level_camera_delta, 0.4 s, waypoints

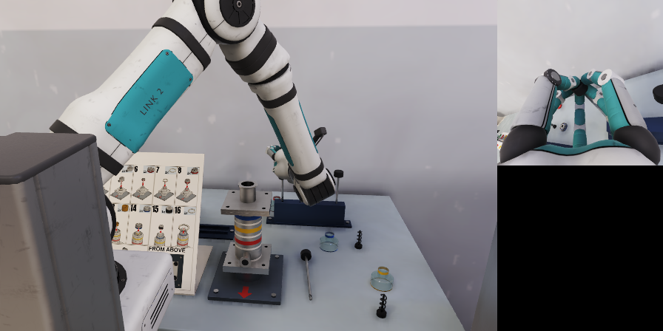R 93 304 966, -16 1 99, 0 100 -1, 12, tips 0 -14 143, 17 -6 145, 9 11 144, -9 11 145, -17 -7 145. Base. Camera 520, 0 34 94, 100 1 0

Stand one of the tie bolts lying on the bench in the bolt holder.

R500506500500500500488t499515490i469508476m490486490r510485489l529505480
